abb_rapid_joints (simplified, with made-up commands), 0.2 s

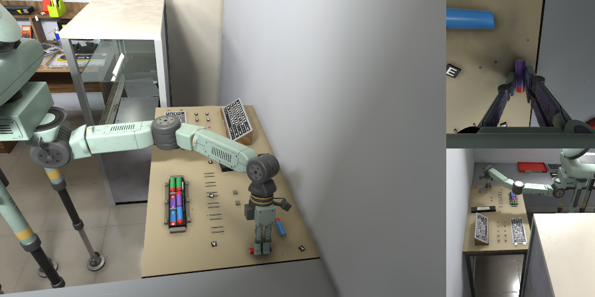R joints -8 94 84 56 77 81 -51, 855 -316 824, 2 -36 -93, 4 -93 36, 17. Torso joints 559. Base. Camera 648 -756 1554, 13 77 -62, 99 -12 6
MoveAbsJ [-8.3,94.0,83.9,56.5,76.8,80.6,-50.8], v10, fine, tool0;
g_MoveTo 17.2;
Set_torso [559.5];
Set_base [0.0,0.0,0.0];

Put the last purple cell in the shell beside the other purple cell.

MoveAbsJ [-8.4,94.6,83.6,56.5,76.5,81.1,-51.0], v20, fine, tool0;
g_MoveTo 0.0;
